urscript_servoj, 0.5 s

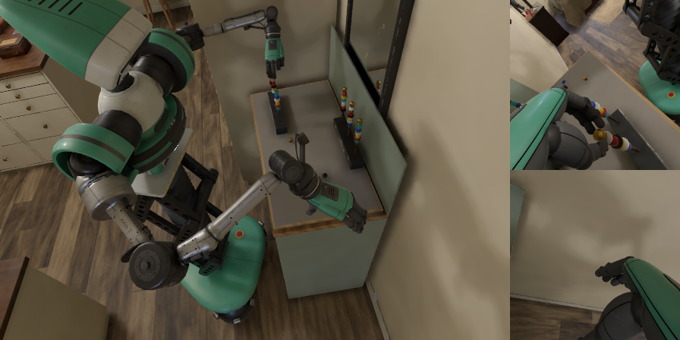R joints 70 41 -57 95 -131 83 -136, 578 -172 1158, 0 0 -100, 100 0 0, 96, tips 15 -12 123, 21 106 124, 4 106 125, -13 107 122, -28 104 102. L joints -38 65 46 89 108 -99 -94, 270 523 1045, 0 -1 -100, -18 98 0, 15, tips 16 -33 124, 24 -62 125, 5 -62 125, -10 -42 56, -22 -42 51. Torso joints 393. Base. Camera 580 -575 1865, -25 57 -78, 96 23 -14
servoj([1.2236, 0.7232, -0.9956, 1.6622, -2.2791, 1.4513, -2.3775]) # right
rq_move(0) # right
set_thumb([0.015, -0.012, 0.123]) # right
set_index([0.021, 0.106, 0.124]) # right
set_middle([0.004, 0.106, 0.125]) # right
set_ring([-0.013, 0.107, 0.122]) # right
set_little([-0.028, 0.104, 0.102]) # right
servoj([-0.6620, 1.1369, 0.8101, 1.5468, 1.8832, -1.7228, -1.6444]) # left
rq_move(216) # left
set_thumb([0.016, -0.033, 0.124]) # left
set_index([0.024, -0.062, 0.125]) # left
set_middle([0.005, -0.062, 0.125]) # left
set_ring([-0.010, -0.042, 0.056]) # left
set_little([-0.022, -0.042, 0.051]) # left
set_torso([0.393])
set_base([0.000, 0.000, 0.0000])

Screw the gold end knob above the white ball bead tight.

servoj([1.2226, 0.7224, -0.9967, 1.6602, -2.2806, 1.4493, -2.3781]) # right
servoj([-0.7978, 0.7484, 1.0580, 1.9666, 1.5029, -1.3141, -0.6757]) # left
rq_move(210) # left
set_thumb([0.016, -0.031, 0.124]) # left
set_index([0.024, -0.063, 0.125]) # left
set_middle([0.006, -0.063, 0.125]) # left
set_ring([-0.010, -0.041, 0.063]) # left
set_little([-0.021, -0.040, 0.057]) # left
set_base([0.000, 0.000, -0.0001])
